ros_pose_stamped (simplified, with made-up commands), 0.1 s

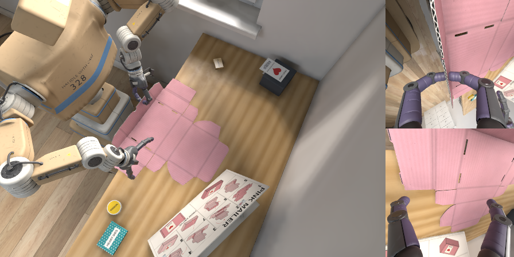R 454 -198 72, 16 36 -92, 2 93 36, 126, tips 0 -87 138, 0 83 141. L 329 21 41, 34 -40 -85, 90 -14 42, 0, tips 0 4 129, 0 -10 130. Base. Camera 755 -367 1152, -15 32 -93, 89 45 1
right_pose: {position: {x: 0.4542, y: -0.1982, z: 0.0721}, orientation: {x: 0.026, y: 0.980, z: 0.184, w: 0.075}}
right_gripper: {position: 0.1261}
right_thumb: {thumb_x: 0.0000, thumb_y: -0.0867, thumb_z: 0.1382}
right_index: {index_x: 0.0000, index_y: 0.0831, index_z: 0.1412}
left_pose: {position: {x: 0.3287, y: 0.0213, z: 0.0410}, orientation: {x: 0.754, y: 0.599, z: 0.010, w: 0.272}}
left_gripper: {position: 0.0000}
left_thumb: {thumb_x: 0.0000, thumb_y: 0.0042, thumb_z: 0.1287}
left_index: {index_x: 0.0000, index_y: -0.0105, index_z: 0.1300}
base: {forward: 0.0000, left: 0.0000, turn_left: 0.000}

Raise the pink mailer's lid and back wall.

right_pose: {position: {x: 0.4679, y: -0.2199, z: 0.0887}, orientation: {x: 0.038, y: 0.965, z: 0.244, w: 0.083}}
right_gripper: {position: 0.1257}
right_thumb: {thumb_x: 0.0000, thumb_y: -0.0759, thumb_z: 0.1449}
right_index: {index_x: 0.0000, index_y: 0.0759, index_z: 0.1448}
left_pose: {position: {x: 0.3291, y: 0.0213, z: 0.0418}, orientation: {x: 0.754, y: 0.598, z: 0.010, w: 0.272}}
left_thumb: {thumb_x: 0.0000, thumb_y: -0.0031, thumb_z: 0.1238}
left_index: {index_x: 0.0000, index_y: 0.0020, index_z: 0.1218}
